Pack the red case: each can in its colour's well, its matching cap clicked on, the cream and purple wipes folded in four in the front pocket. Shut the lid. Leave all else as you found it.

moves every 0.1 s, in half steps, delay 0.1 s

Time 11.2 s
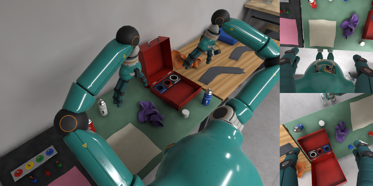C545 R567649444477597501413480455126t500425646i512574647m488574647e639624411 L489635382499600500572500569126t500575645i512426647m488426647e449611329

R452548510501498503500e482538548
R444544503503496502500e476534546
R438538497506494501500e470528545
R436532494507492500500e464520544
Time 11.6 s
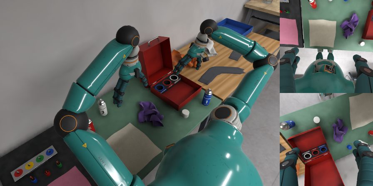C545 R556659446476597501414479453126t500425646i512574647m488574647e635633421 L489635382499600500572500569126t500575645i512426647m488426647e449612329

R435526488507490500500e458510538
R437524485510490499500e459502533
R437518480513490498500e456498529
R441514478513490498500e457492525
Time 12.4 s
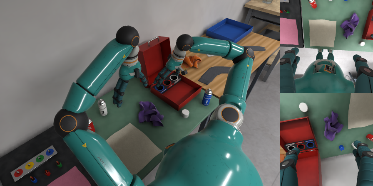C545 R530666438477596515422491438126t500425646i512574647m488574647e616633435 L489635382499600500572500569126t500575645i512426647m488426647e449612329

R471502482511494497500e471482506
R476500485510494499500e477484503
R481498488509496501500e484484500
R486500492507496500500e484488500
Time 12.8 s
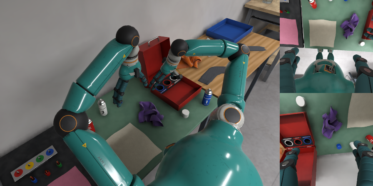C545 R524666435477595523425498434126t500425646i512574647m488574647e610629436 L489635382499600500572500569126t500575645i512426647m488426647e449611329

R491500495506498499500e490492501
R495500497
hold
hold
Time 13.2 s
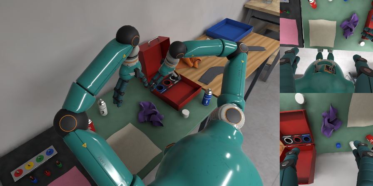C545 R522666434478594526425500434126t500425646i512574647m488574647e607627436 L489635382499600500572500569126t500575645i512426647m488426647e449611329

hold
R483506501500496500500t500501500i500499500m500499500 L478512486500486500500e483494471
R461516502500494500500t500510500i500490500m500490500 L454528472500472500500e465488439
R435526502500492500500t500512500i500488500m500488500 L434540462500462500500e460484417
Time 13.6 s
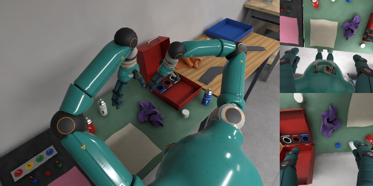C545 R520668434477594525426500432126t500426646i512573647m488573647e606627437 L486637380499600500567500575126t500575645i512426647m488426647e447611326

R417530505500490500500t500511499i500489499m500489499 L424546456500454500500e458490408
R411538507500488500500t500508499i500490499m500490499 L419550453500452500500e452512417
R409538507501488503500t500506500i500489500m500489500 L417550452500452500500e454524422
R407538506501488503500t500506500i500495500m500495500 L416552453500450500500e459528426
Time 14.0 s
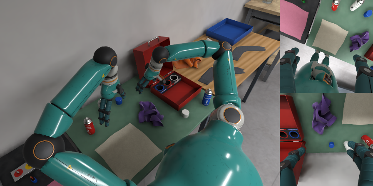C545 R502675435475594523432500427100t500440645i512557646m488557646e591627440 L469648370499600500538500593126t500575645i512426647m488426647e438610308

R408536505502488501500t500506500i500495500m500495500 L419550453500450500500e465528427
R408536505502488501500t500507500i500496500m500496500 L419550453498450499500
R409538507502488501500t500499500 L419550453498452499500
R409538507499486502500t500508501i500489500m500489500 L417550452500452500500
